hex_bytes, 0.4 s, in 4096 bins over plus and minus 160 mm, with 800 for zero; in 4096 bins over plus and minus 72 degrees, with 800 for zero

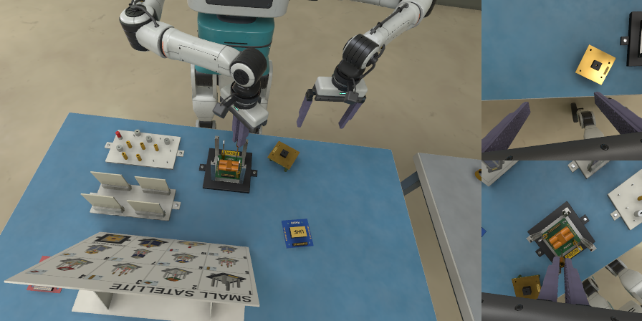R 46 612 435, 0 100 0, -65 0 76, 11. L 307 614 518, 0 100 0, -100 0 -2, 128. Base. Camera 1603, 7 86 51, 100 -8 0

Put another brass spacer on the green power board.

7FF801A8F800800800FFF800800800800800800000800800800
